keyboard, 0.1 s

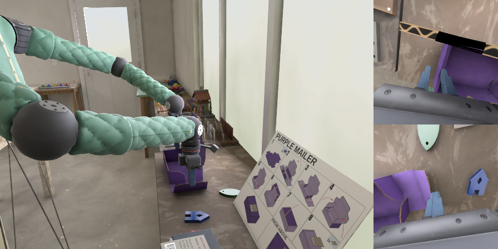R 1 496 892, 0 100 -1, 19 -1 -98, 0. L -67 482 1236, 0 100 -1, 20 -1 -98, 26. Base. Camera 560, -1 29 96, 100 4 0

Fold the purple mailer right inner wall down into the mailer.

R> a1 r2 w10
